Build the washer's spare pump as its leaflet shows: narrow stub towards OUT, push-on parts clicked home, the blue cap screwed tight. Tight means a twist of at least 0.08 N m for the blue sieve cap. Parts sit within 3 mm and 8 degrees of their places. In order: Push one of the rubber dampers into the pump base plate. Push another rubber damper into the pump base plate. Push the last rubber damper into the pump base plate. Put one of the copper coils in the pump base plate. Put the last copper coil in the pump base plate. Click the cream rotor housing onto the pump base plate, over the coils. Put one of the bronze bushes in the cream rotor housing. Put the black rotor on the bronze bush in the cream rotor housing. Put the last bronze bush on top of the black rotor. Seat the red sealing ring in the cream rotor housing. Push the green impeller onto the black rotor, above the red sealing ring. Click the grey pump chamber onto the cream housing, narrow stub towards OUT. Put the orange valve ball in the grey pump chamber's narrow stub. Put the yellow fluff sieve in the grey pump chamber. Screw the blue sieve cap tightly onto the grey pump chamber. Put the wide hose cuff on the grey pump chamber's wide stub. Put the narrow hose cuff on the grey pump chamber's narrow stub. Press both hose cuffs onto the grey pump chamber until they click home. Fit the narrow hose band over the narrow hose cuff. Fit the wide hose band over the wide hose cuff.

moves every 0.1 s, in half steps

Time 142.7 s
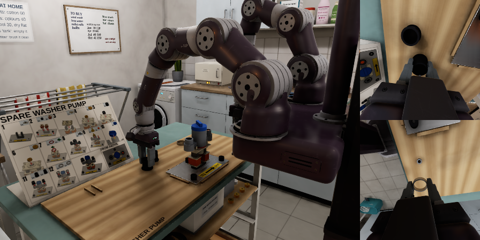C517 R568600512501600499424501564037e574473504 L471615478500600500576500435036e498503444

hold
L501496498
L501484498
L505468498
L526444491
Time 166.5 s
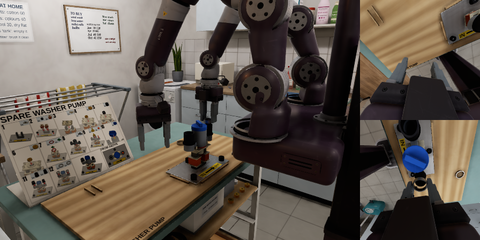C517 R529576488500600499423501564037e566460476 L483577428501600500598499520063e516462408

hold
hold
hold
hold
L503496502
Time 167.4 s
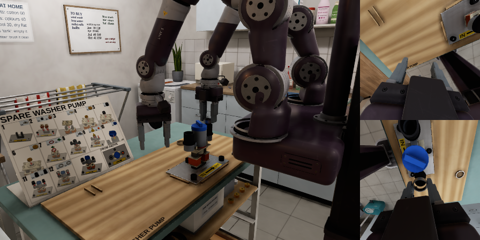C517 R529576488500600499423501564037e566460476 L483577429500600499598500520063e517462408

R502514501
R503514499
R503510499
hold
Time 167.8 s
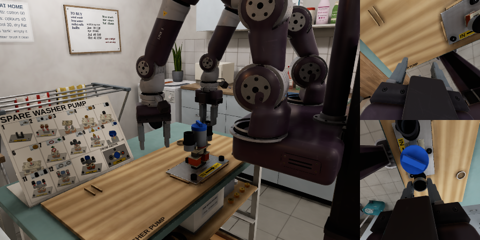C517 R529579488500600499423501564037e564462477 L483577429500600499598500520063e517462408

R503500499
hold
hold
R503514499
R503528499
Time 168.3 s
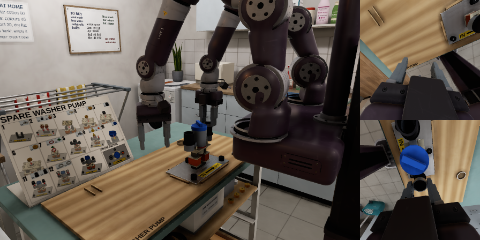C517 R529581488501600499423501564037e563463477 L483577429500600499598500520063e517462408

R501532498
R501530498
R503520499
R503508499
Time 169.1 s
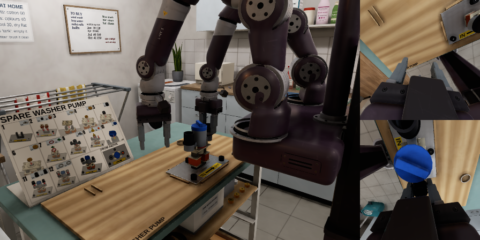C517 R529587488501600499423501564037e559467479 L483577429500600499598500520063e517462408

hold
hold
R503498499
R502474501
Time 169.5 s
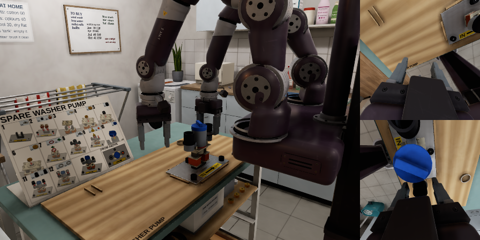C517 R529587488501600499423501564062e558467479 L483577429500600499598500520063e517462408

R499434506
R489422524
R474438550
R463466573
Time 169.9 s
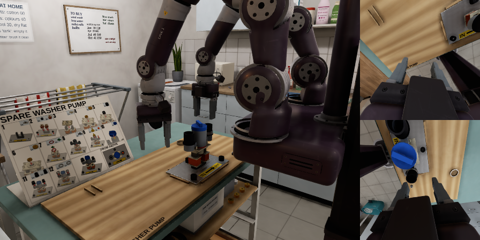C517 R525573496500600499423501564062e566461479 L483576428500600500598500520063e517462408

R458494582
R458524578
R463550569
R469568563
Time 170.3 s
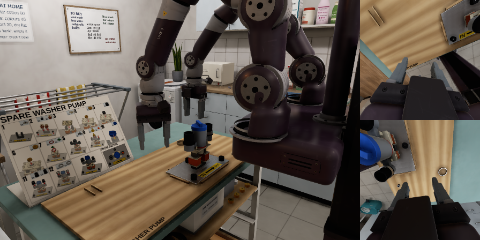C517 R516580512501600498423502564062e558469489 L483577429500600500598500520063e517462408

R470574561
R470574561
R471576559
R471578559
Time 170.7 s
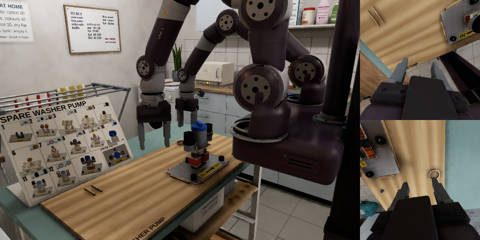C517 R509597526501600498423502564062e550485499 L483577429500600500598500520063e517462408

R471576559
R473570551
R479558541
R487538527
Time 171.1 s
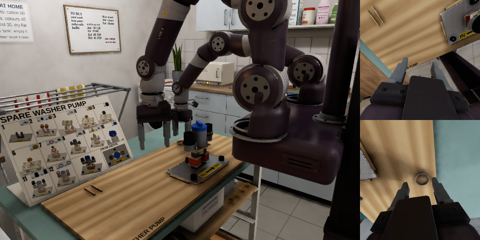C517 R504611536501600498423502564062e545503507 L483577429500600500598500520063e517462408

R496516511
hold
hold
hold
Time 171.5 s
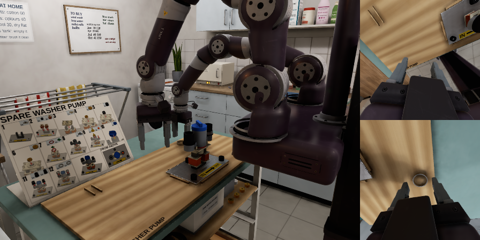C517 R504612537500600499423501564062e545506508 L483577429500600500598500520063e517462408

R502518501
R502536501
R503532499
R503518499
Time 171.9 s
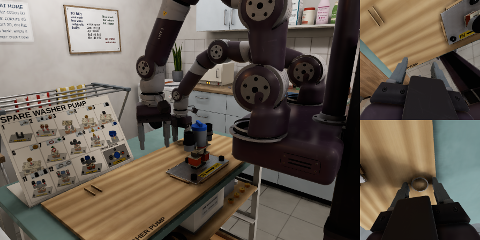C517 R504618537500600499423501564062e544511508 L483577429500600499598500520063e517462408

R504508498
hold
hold
hold
R500498500500500500468
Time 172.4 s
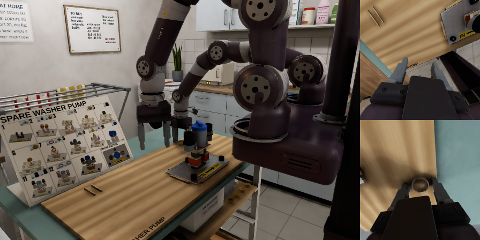C517 R504619537500600499423501564062e544511508 L483577429500600499598500520063e517462408

hold
hold
hold
R503496499
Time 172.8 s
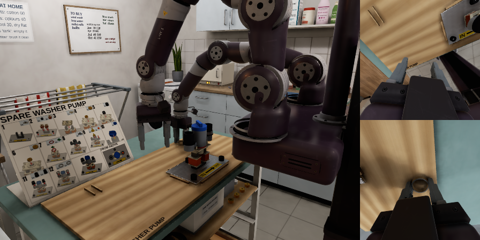C517 R504619537500600499423501564043e544512508 L483577429500600499598500520063e517462408

R503484499
R503470495
R504450472
R506432448
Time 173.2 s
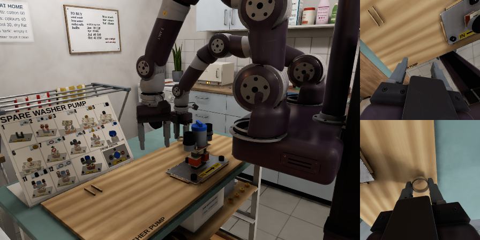C517 R504611533500600500423500564043e544505507 L483577429500600499598500520063e517462408

R508424438
R509424436
R506424437
R506426437
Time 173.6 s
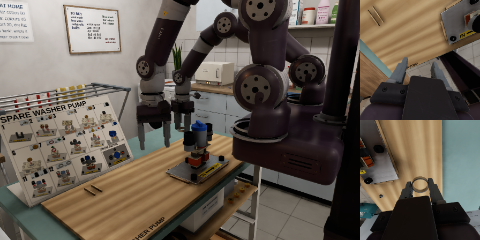C517 R505594520500600500423500564043e547488497 L483577429500600499598500520063e517462408

R508428438
R509426436
R507426435
R507428435
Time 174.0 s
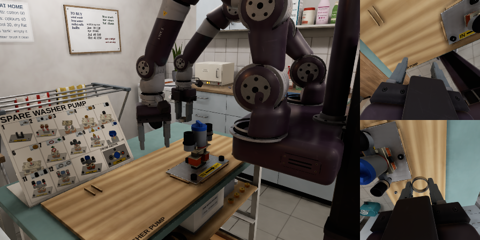C517 R506579506500600500423500564043e552474487 L483577429500600499598500520063e517462408

R508428433
R507430431
R507444426
R509462420
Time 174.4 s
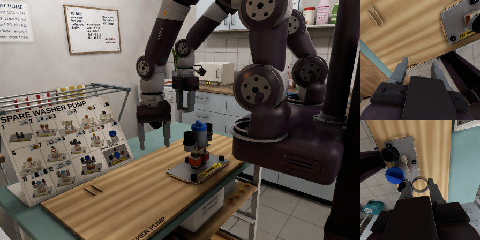C517 R507566490500600500423500564043e559464477 L483577429500600499598500520063e517462408

R509484411
R509504406
R510524409
R509538418
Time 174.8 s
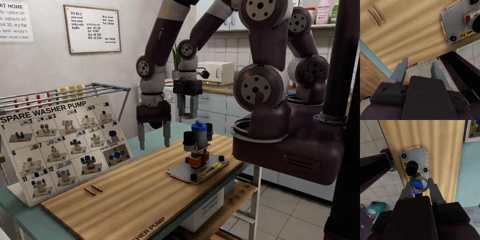C517 R509568471501600500423501564043e560462468 L483577428500600499598500520063e517462408

R507546442
R505546466
R503530486
hold
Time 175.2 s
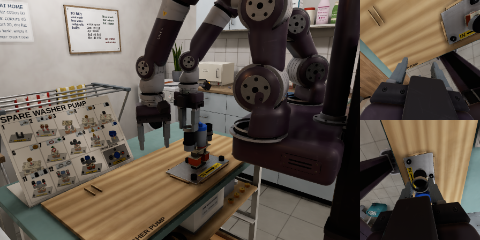C517 R509576465501600499423501564043e556466464 L482577429500600499598500520063e517462408

L504498500
hold
hold
R503498499
R503502499
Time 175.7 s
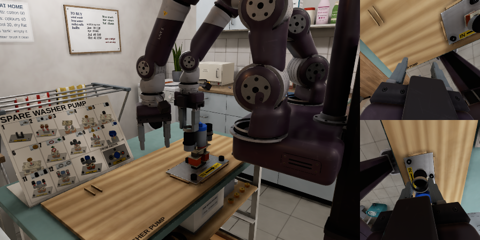C517 R509576464501600499423501564043e556466464 L483577429500600500598500520063e517462408

R503510499
R502514501
R502512501
R503506499
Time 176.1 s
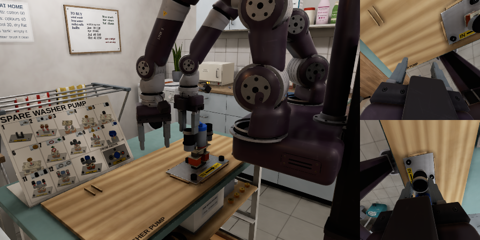C517 R509579465501600499423501564043e554468464 L483577429500600500598500520063e517462408

R503502499
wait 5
R504498500
hold
hold
hold
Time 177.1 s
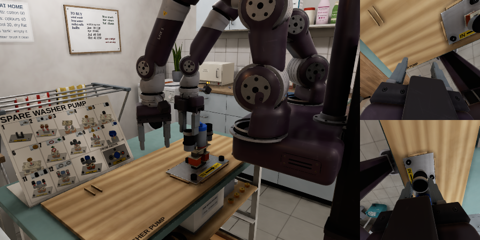C517 R509579465501600499423501564043e554468464 L483577429500600500598500520063e517462408

R502512501
R502526501
R503532499
R504530500
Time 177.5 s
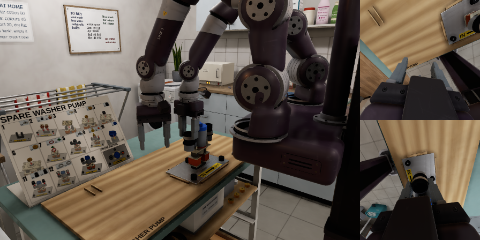C517 R509584465501600499423501564043e551471464 L483577429500600500598500520063e517462408

R503520499
R504510500
hold
hold
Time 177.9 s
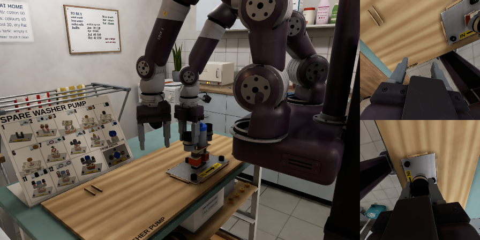C517 R509588465501600499423501564043e550473464 L483577428500600500598500520063e517462408

hold
R503498499500500500511
hold
hold
hold
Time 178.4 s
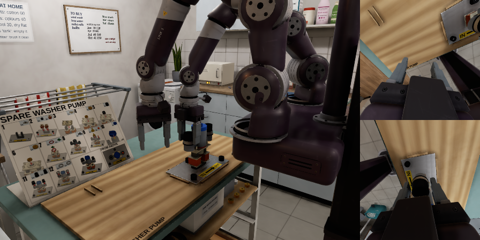C517 R509588465501600499423501564054e550473464 L483577429500600500598500520063e517462408

R502490501
R502474501
R503456499
R504440500
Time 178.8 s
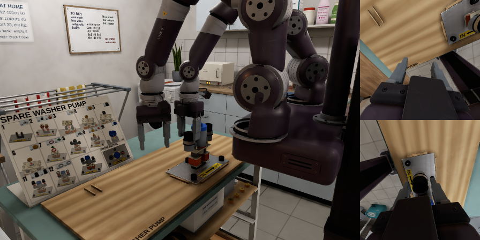C517 R509582465501600499423501564054e553470464 L483577429500600500598500520063e517462408

R511430509
R525426525
R539436545
R553458560
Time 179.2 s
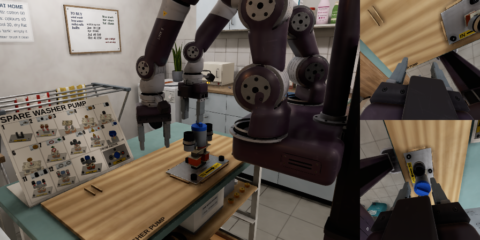C517 R514567470500600499423501564054e563460466 L483577428500600500598500520063e517462408

R563478568
R565488571
R565496571
R565506571
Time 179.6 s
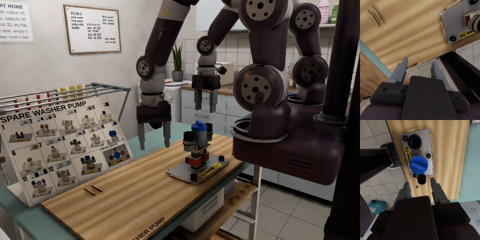C517 R525564483500600499423501564054e573455472 L483577429500600500598500520063e516462408

R565516571
R566520570
R565524569
R565526569
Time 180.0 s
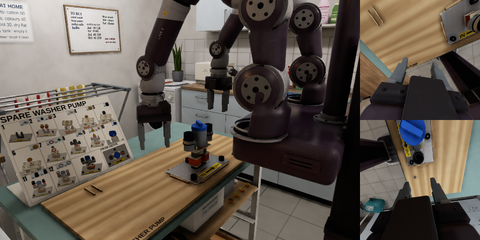C517 R541569500500600498423501564054e578455480 L483577429500600500598500520063e517462408

R565526569
R563528568
R558528560
R548524550
